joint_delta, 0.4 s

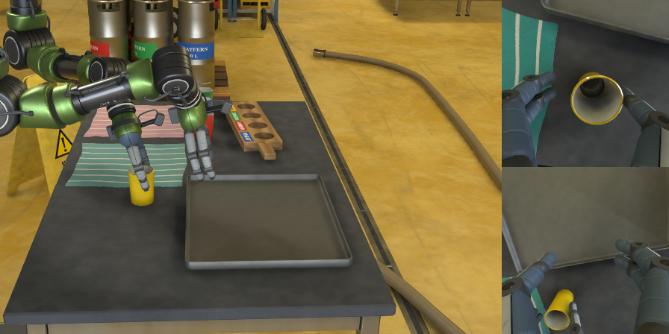R joints 0 4 105 40 -93 93, 539 -152 132, 26 0 -97, -1 -100 0, 78, tips 0 -48 145, 12 47 147, -12 47 147. L joints -43 -9 107 13 -57 137, 389 -58 59, 25 5 -97, 22 -98 0, 78, tips 0 49 145, 12 -47 147, -12 -47 147. Torso joints 720. Base. Camera 646 -1537 729, -1 92 -40, 100 2 2

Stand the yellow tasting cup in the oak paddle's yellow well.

R500500500500500500501t500499500i500500500m500500500 L480512488484504523482t500499500i500519500m500519500
